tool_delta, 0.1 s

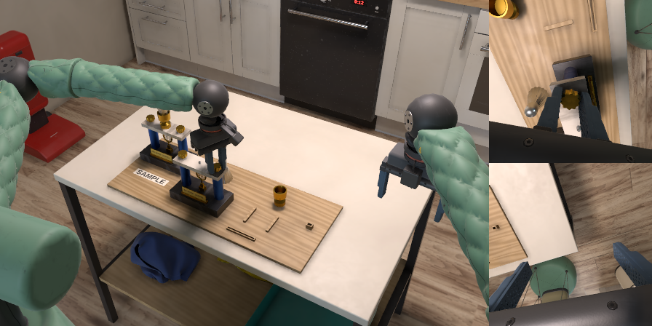R 312 739 742, 0 100 0, 80 0 -60, 110. L -102 862 1018, 0 100 0, -85 0 -53, 24. Camera 1013, -2 64 77, 100 3 0

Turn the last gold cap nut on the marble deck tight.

R500500500500500500500 L500500499500500553492
